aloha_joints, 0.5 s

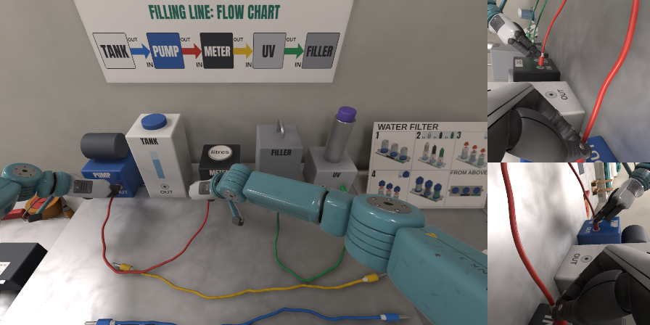R joints 69 -1 -86 58 48 -31 -29, 588 110 74, 59 -3 -81, 6 100 0, 0, tips 15 39 126, 17 49 125, 7 43 69. L joints 55 48 -52 46 119 -56 -134, 601 411 72, 63 1 -78, -1 100 1, 0, tips 21 -35 126, 17 -52 126, 6 -44 65. Torso joints 355. Base. Head 0 41. Camera 132 -1 600, 76 0 -65, 0 -100 0
[0.956, 0.839, -0.902, 0.806, 2.085, -0.982, -2.331, 0.00, 0.021, -0.035, 0.126, 0.017, -0.052, 0.126, 0.006, -0.044, 0.065, 1.197, -0.009, -1.505, 1.008, 0.843, -0.542, -0.499, 0.00, 0.015, 0.039, 0.126, 0.017, 0.049, 0.125, 0.007, 0.043, 0.069, 0.355, 0.000, 0.000, 0.000, 0.000, 0.716]

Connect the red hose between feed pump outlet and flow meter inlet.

[0.989, 0.787, -0.895, 0.710, 2.085, -0.994, -2.377, 0.00, 0.016, -0.056, 0.119, 0.019, -0.036, 0.120, 0.006, -0.044, 0.067, 1.190, -0.010, -1.508, 1.005, 0.844, -0.540, -0.500, 0.00, 0.015, 0.051, 0.123, 0.018, 0.044, 0.123, 0.007, 0.043, 0.069, 0.355, 0.000, 0.000, 0.000, 0.001, 0.716]
